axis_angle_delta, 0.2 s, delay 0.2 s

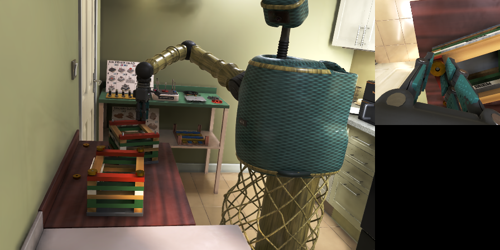R 532 -408 167, 0 0 -100, 57 82 0, 25. Base. Camera 990 1166 626, -40 -87 -29, -92 39 9

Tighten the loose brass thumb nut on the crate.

position: 0.1 0.0 0.1; rotation: 0.00 -0.01 -1.00 48.3; gripper: 0.0
base: 0.0 0.0 0.0
